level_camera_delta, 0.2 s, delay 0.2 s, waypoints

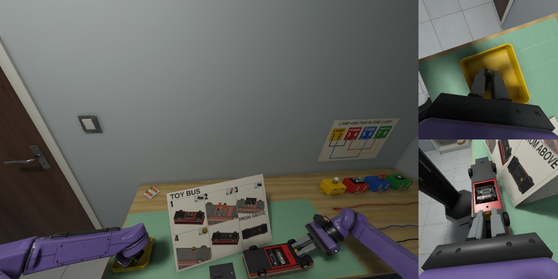R 336 634 306, -74 66 -10, -14 0 99, 16. L -319 697 313, -38 91 18, 41 0 91, 19. Base. Camera 721, 0 47 88, 100 0 0

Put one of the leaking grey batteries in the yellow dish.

R500506500501499498484 L500420530500501500499 B500500500
